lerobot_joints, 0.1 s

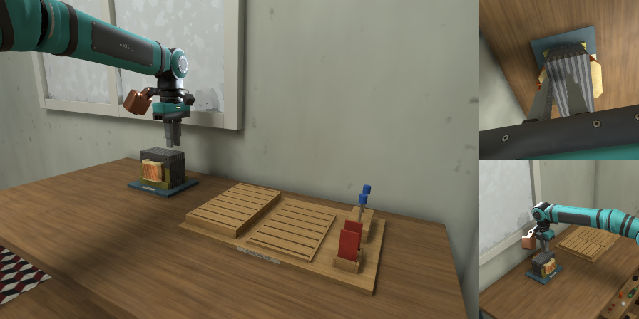R joints 17 17 80 0 82 -83, 800 -220 141, 0 0 -100, -92 40 0, 20. Camera -11 -509 324, 96 10 -27, 11 -99 1
{"j1.pos": 16.6, "j2.pos": 17.0, "j3.pos": 80.4, "j4.pos": 0.0, "j5.pos": 82.1, "j6.pos": -83.1, "grip.pos": 18}

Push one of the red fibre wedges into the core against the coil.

{"j1.pos": 21.2, "j2.pos": 14.7, "j3.pos": 83.6, "j4.pos": 0.0, "j5.pos": 81.3, "j6.pos": -87.6, "grip.pos": 18}
